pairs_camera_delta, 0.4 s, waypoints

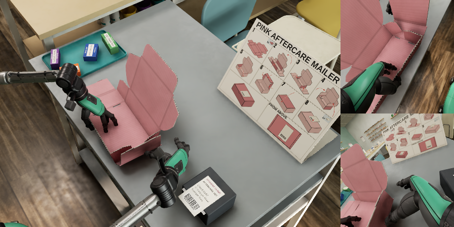R -21 107 1196, -47 -28 84, 87 -31 38, 95, tips 15 -9 124, 21 98 126, 4 103 125, -13 103 122, -27 99 105. L -279 45 1301, -33 69 64, -93 -14 -33, 51, tips 23 -58 116, 21 -106 124, -6 -140 112, -12 -107 122, -28 -104 102. Base. Camera 1895, 0 -63 -78

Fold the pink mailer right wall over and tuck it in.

R: position x=+1 y=+0 z=+2 rotation rx=-0.1 ry=-0.1 rz=+0.0 grip=-1 thumb thumb_x=+0 thumb_y=+0 thumb_z=+0 index index_x=+0 index_y=+4 index_z=-1 middle middle_x=+0 middle_y=+0 middle_z=+0 ring ring_x=+0 ring_y=-1 ring_z=+0 little little_x=-1 little_y=+3 little_z=-2 | L: position x=-1 y=+4 z=+5 rotation rx=-0.8 ry=-1.6 rz=+1.6 grip=-20 thumb thumb_x=+0 thumb_y=-8 thumb_z=-6 index index_x=+0 index_y=+1 index_z=+1 middle middle_x=+2 middle_y=+2 middle_z=+2 ring ring_x=+0 ring_y=-2 ring_z=+0 | base forward=-1 left=+0 turn_left=+0.0
